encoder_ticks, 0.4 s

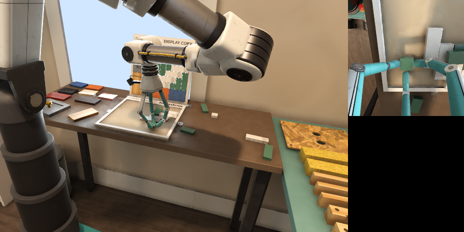R joints 43 55 -82 131 47 -89 102, 368 -207 26, 1 -9 -100, 91 -42 5, 23, tips 0 -20 199, 18 12 200, -11 6 198. Torso joints 459. Base. Camera -345 -524 477, 84 28 -47, 34 -94 5
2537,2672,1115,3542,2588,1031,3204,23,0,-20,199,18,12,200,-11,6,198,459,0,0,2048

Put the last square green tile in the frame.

2530,2668,1111,3531,2577,1039,3201,23,0,-21,199,19,12,200,-11,6,198,459,0,0,2048
